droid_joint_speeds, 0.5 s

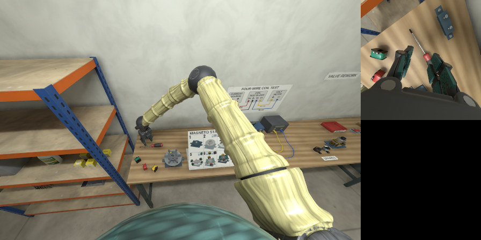R joints 104 1 41 85 105 38 41, 789 118 114, 16 6 -98, 56 -83 4, 46. Torso joints 841. Base. Camera 133 -19 877, 73 -15 -66, -21 -98 0

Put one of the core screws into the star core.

[-0.46, -0.12, 0.27, -1.05, 0.39, 0.64, -1.03, 0.70, 0.000, 0.000, 0.000, 0.002]
